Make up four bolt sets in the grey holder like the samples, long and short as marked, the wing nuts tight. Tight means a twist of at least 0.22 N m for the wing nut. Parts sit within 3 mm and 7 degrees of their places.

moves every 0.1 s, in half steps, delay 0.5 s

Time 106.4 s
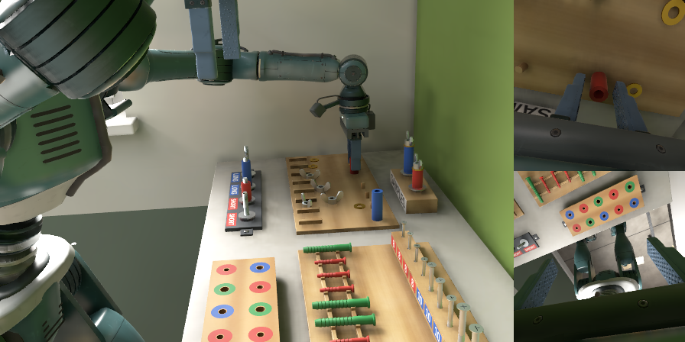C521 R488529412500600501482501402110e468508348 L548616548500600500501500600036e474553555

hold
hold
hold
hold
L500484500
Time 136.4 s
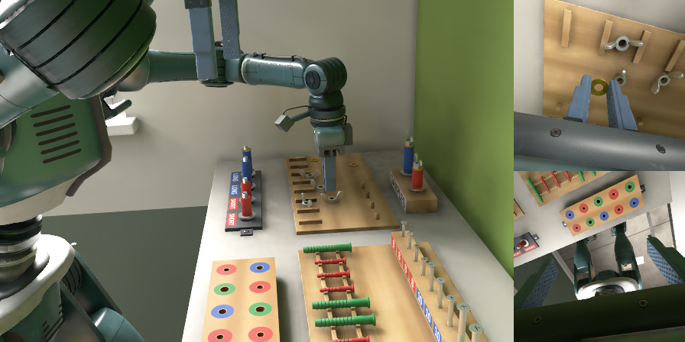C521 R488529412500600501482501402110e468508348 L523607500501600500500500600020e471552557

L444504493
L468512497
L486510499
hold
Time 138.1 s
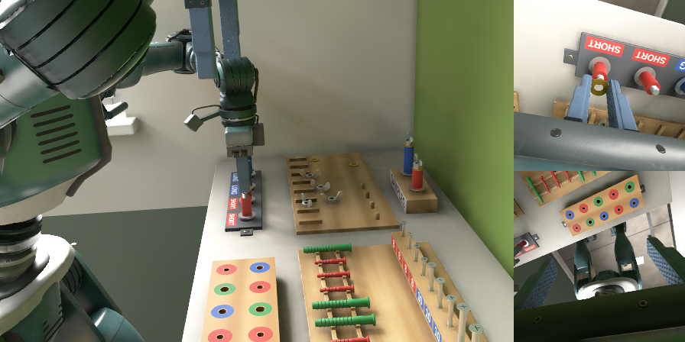C521 R488529412500600501482501402110e468508348 L487604497500600500500500600020e457547566

L500510500
L500510500
L500510500
L500500500
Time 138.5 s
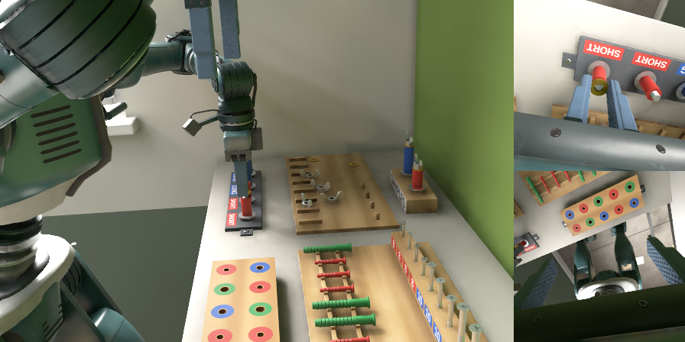C521 R488529412500600501482501402110e468508348 L486607497500600500500500600020e456547566

hold
hold
hold
hold
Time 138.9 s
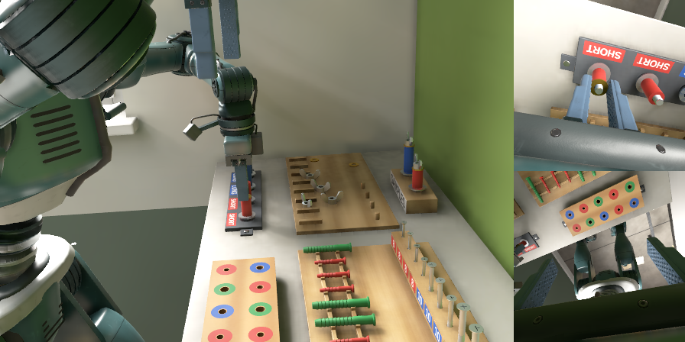C521 R488529412500600501482501402110e468508348 L486608497500600500500500600020e456548566

hold
L500500500500500500519
hold
hold
hold
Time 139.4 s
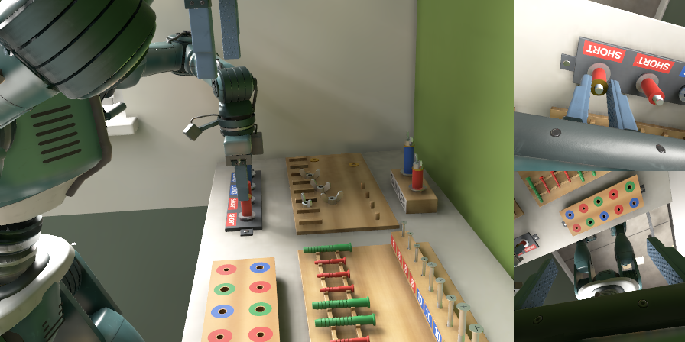C521 R488529412500600501482501402110e468508348 L486608497500600500500500600020e456548566

hold
L500492500
L502478502
L515474516
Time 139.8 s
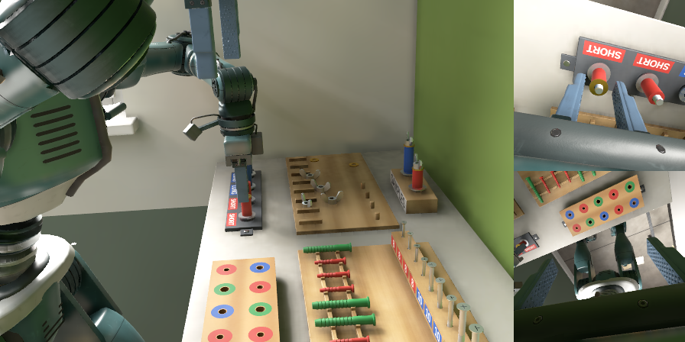C521 R488529412500600501482501402110e468508348 L486608497500600500500500600039e456548566

L532480532
L551492548
L565500564
L575506575
L579508577
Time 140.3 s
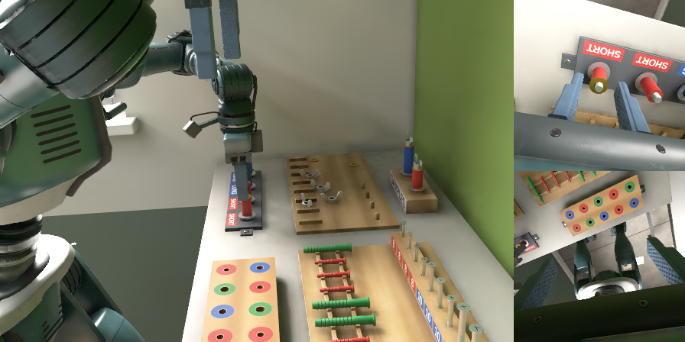C521 R488529412500600501482501402110e468508348 L487605497500600500501500600039e455546566

L581510578
L581510578
L579510577
L580510580
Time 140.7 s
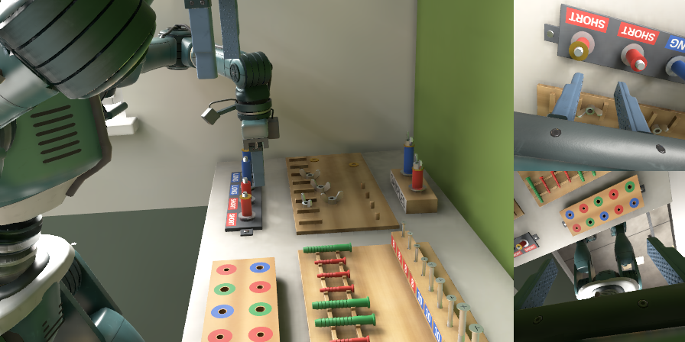C521 R488529412500600501482501402110e468508348 L498604509500600499500501600039e452544568

L581510578
L581510578
L583510578
L581510578e556512470
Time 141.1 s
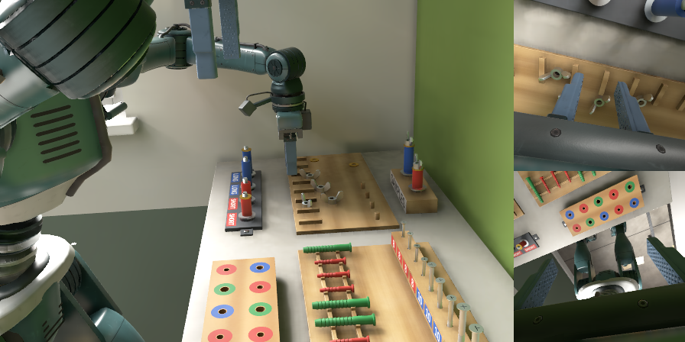C521 R488529412500600501482501402110e468508348 L515606526500600499500501600039e454545567

L576512571e557514464
L570514563e558514460
L549520546
L532520530
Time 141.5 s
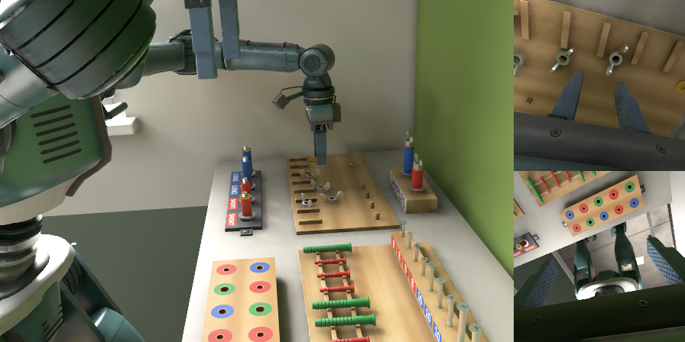C521 R488529412500600501482501402110e468508348 L532608543500600499500501600039e462549563

L517516514
hold
L502502500
hold
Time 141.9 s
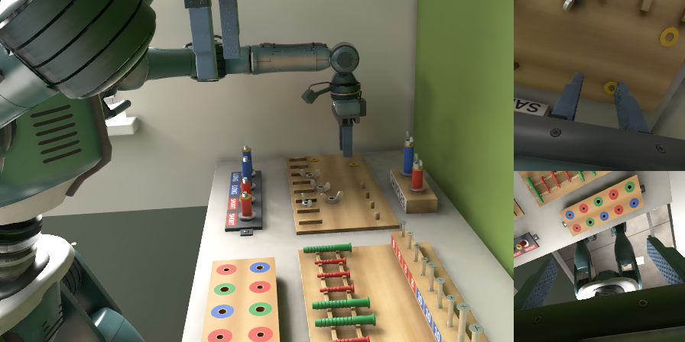C521 R488529412500600501482501402110e468508348 L547611557499600499500501600039e473552555

hold
L500502500
L498506500
L498510500
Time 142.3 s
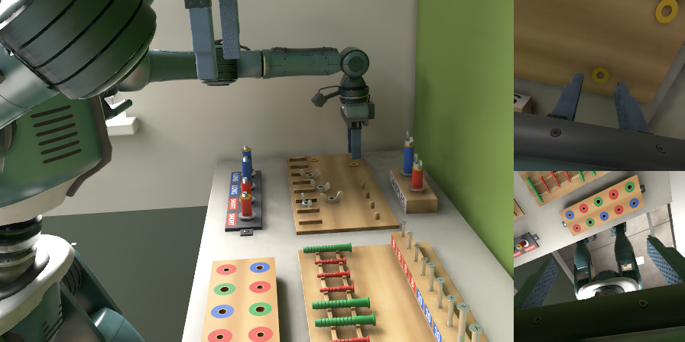C521 R488529412500600501482501402110e468508348 L550614560500600500501500600039e476553553

L498512502
L500512502
L500510500
L500510500
L498512500
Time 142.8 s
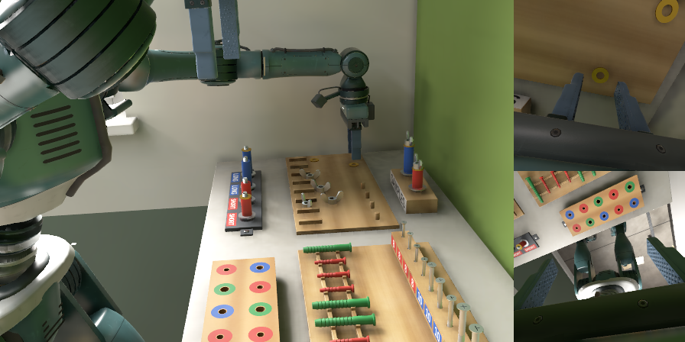C521 R488529412500600501482501402110e468508348 L550615560500600500500500600039e475553553

L500512500
L500510500
L500510500
L500512500
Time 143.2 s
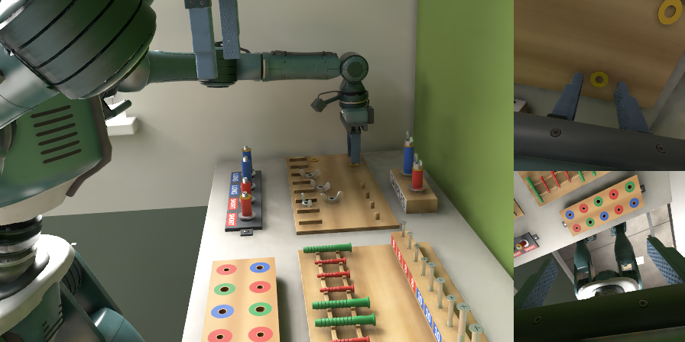C521 R488529412500600501482501402110e468508348 L550617560500600500501500600039e475554553

L500508500
L500500500
hold
hold
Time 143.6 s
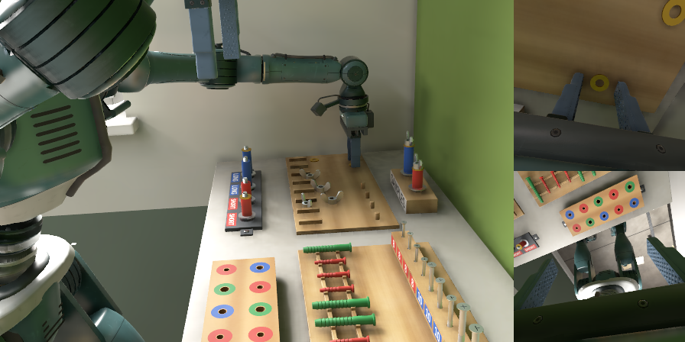C521 R488529412500600501482501402110e468508348 L549619560500600500501500600039e475555553

hold
hold
hold
L500500500500500500461
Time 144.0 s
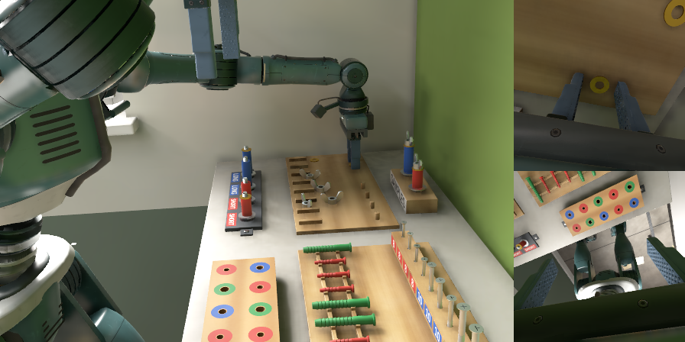C521 R488529412500600501482501402110e468508348 L549620560500600500501500600039e475555553

hold
hold
hold
hold
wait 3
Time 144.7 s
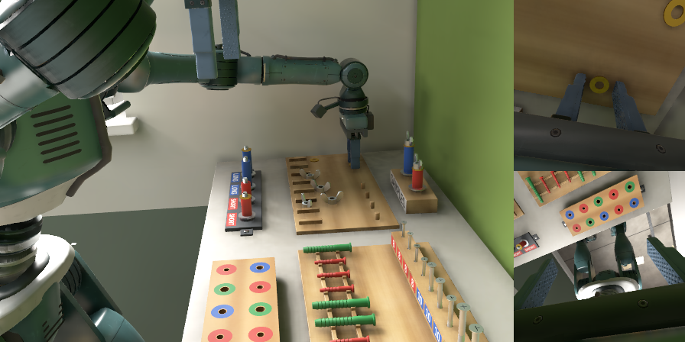C521 R488529412500600501482501402110e468508348 L549620560500600500500500600025e475555553

L492486498
L483472494
L460464485
L438464474
L418464465
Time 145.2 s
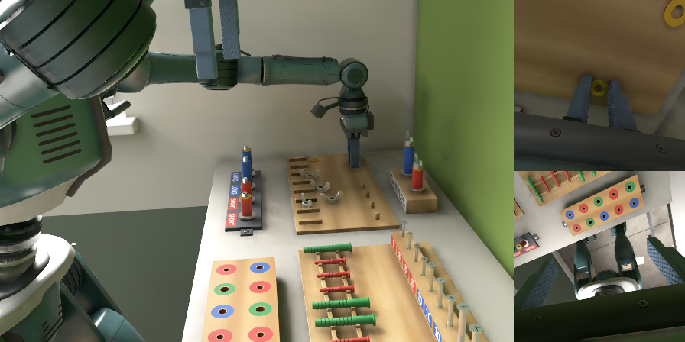C521 R488529412500600501482501402110e468508348 L549620560500600500500500600020e475555553

L405466460
L401466457
L401466457
L401466457
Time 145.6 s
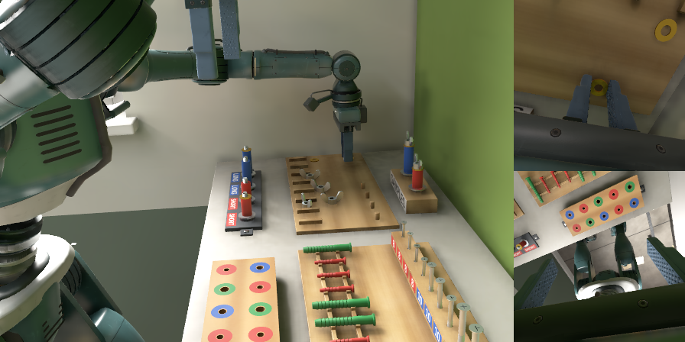C521 R488529412500600501482501402110e468508348 L542613557501600501500499600020e467552560

L401466457
L403468458
L405470458
L412476462e438470502
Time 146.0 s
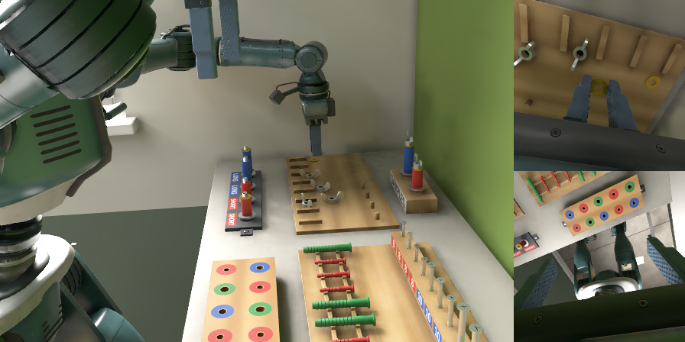C521 R488529412500600501482501402110e468508348 L522606548501600501501499600020e449543569

L426486467e447478500
L448498476
L470508487
L489508495
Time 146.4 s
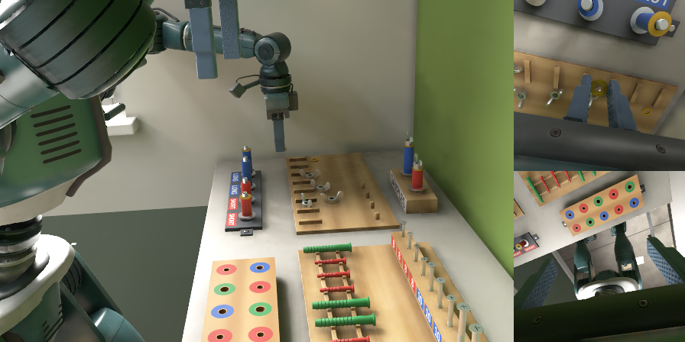C521 R488529412500600501482501402110e468508348 L501599539501600500500500600020e434533571

L498504500
hold
hold
hold
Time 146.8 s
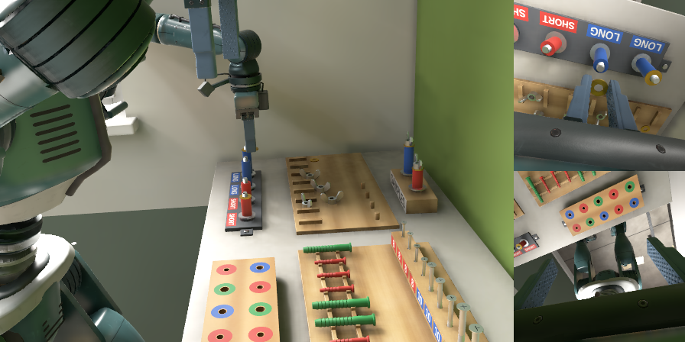C521 R488529412500600501482501402110e468508348 L489597534500600500501500600020e425529571

L496502499
L492504500
L489504502
L489504502
L492506500
L494508501
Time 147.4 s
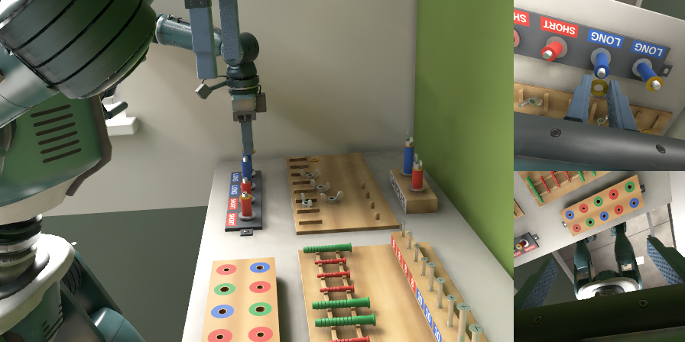C521 R488529412500600501482501402110e468508348 L489598534500600500500500600020e425529571

L496510499
L498510500
L500512500
L500512500
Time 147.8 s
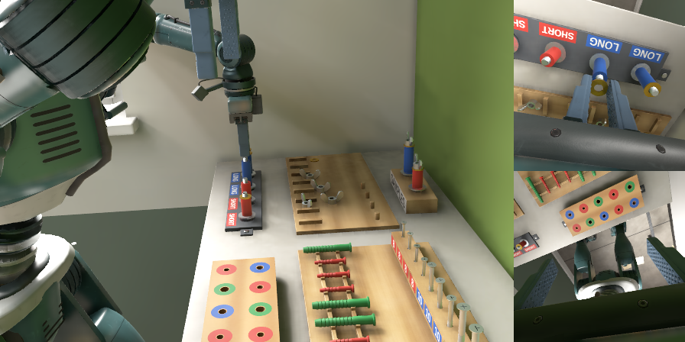C521 R488529412500600501482501402110e468508348 L487599534500600500501500600020e423528571

L500510500
L500510500
L500510500
L500500500
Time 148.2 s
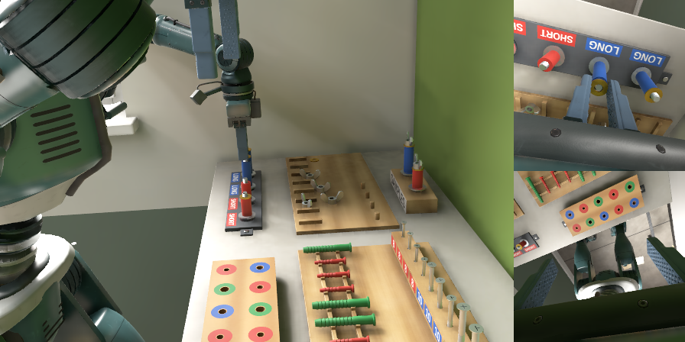C521 R488529412500600501482501402110e468508348 L486601534500600500500500600020e423527571

hold
hold
hold
hold
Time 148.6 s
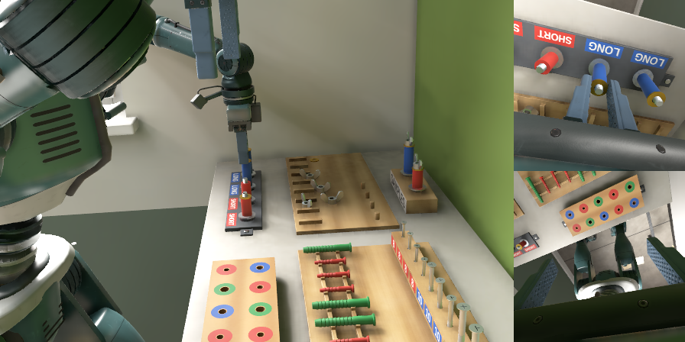C521 R488529412500600501482501402110e468508348 L486603534500600500500500600020e424527571

hold
L500500500500500500540
hold
hold
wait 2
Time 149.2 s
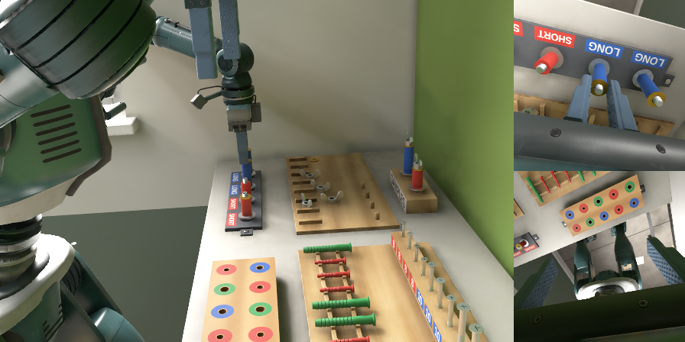C521 R488529412500600501482501402110e468508348 L486603534500600500500500600020e424527571

hold
hold
L500490500
L500478500
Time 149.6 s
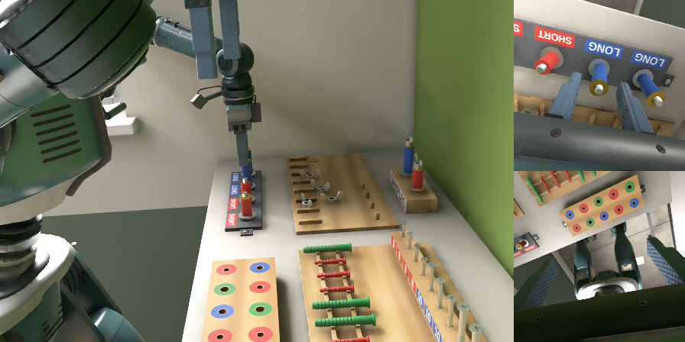C521 R488529412500600501482501402110e468508348 L486603534500600500500500600053e424527571

L510476490500498500500
L524482477500494500500
L541494462500490500500
L555502449500486500500
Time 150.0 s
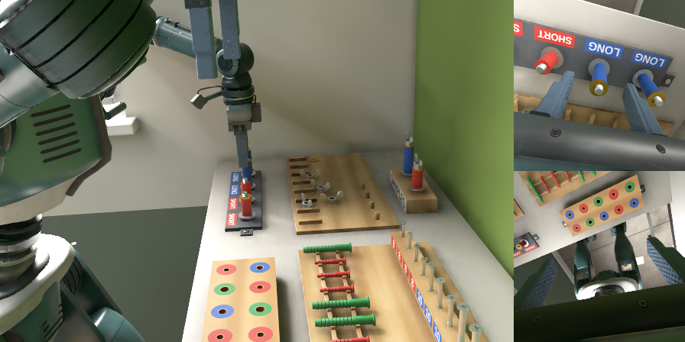C521 R488529412500600501482501402110e468508348 L486602534500600500500500600060e424527571

L565508439500482500500
L568512435500478500500
L568518433500476500500
L568522435500478500500
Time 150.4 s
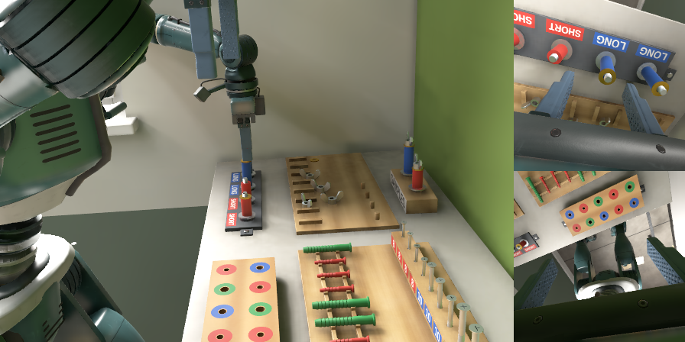C521 R488529412500600501482501402110e468508348 L491599530500600500496500600060e430531572

L560526444500482498500
L547530455500486498500
L531532470500490500500
L516528485500494500500
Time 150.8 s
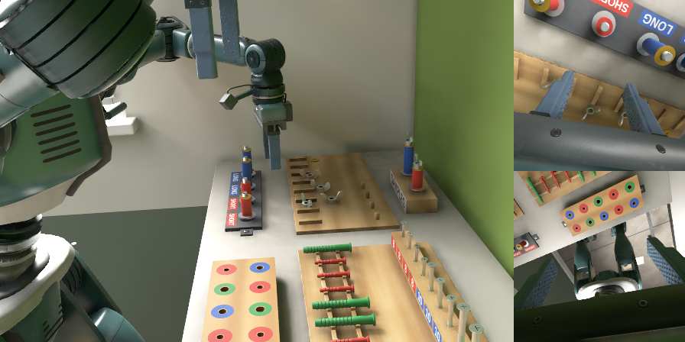C521 R488529412500600501482501402110e468508348 L505601516500600500481500598060e451543568

L505518497
L500508500
hold
hold
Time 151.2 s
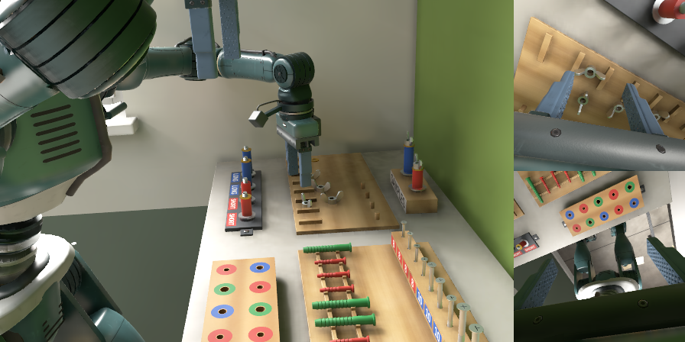C521 R488529412500600501482501402110e468508348 L515608506500600500470500595060e464552561

L502514498
L505530497500498500500
L505534497
L503530497
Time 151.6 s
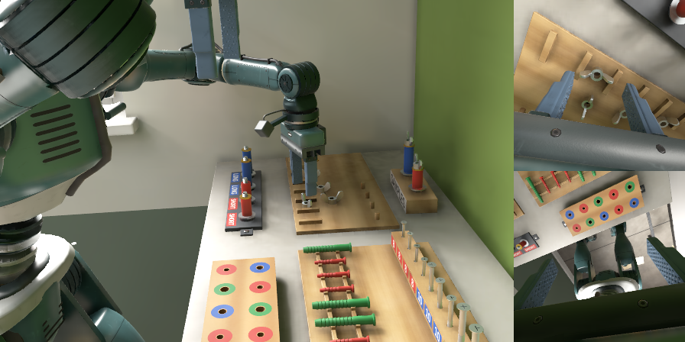C521 R488529412500600501482501402110e468508348 L516610506500600500469500595060e465553560

L500518500e502498498
hold
hold
hold
